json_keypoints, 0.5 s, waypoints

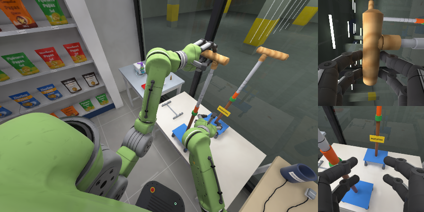R 500 -80 1182, 82 -25 -51, -28 -96 1, 44, tips 19 -30 146, 18 30 147, -18 30 146, -18 -30 146. L 607 37 1476, 84 -54 -10, -10 4 -99, 23, tips 19 20 145, 18 -20 146, -18 -19 146, -18 19 146. Base. Camera 103 33 1668, 60 28 -75, 42 -91 0
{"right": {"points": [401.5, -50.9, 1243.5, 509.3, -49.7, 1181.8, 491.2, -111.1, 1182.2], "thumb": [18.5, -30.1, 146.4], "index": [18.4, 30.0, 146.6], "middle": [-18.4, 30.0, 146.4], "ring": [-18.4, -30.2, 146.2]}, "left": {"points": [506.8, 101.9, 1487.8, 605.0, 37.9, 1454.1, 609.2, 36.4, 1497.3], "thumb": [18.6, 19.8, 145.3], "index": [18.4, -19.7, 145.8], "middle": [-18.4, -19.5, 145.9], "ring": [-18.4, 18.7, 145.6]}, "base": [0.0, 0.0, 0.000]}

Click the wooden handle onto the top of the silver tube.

{"right": {"points": [401.7, -51.0, 1243.4, 509.5, -49.7, 1181.7, 491.3, -111.3, 1182.1], "thumb": [18.5, -29.8, 146.3], "index": [18.4, 30.2, 146.4], "middle": [-18.4, 29.7, 146.3], "ring": [-18.4, -30.3, 146.1]}, "left": {"points": [508.2, 101.4, 1475.7, 607.1, 37.1, 1449.3, 609.9, 36.1, 1478.1], "thumb": [18.5, -10.6, 129.0], "index": [19.4, 24.3, 118.8], "middle": [-17.4, 23.3, 120.2], "ring": [-17.4, -23.8, 119.1]}, "base": [-0.1, -0.2, 0.000]}
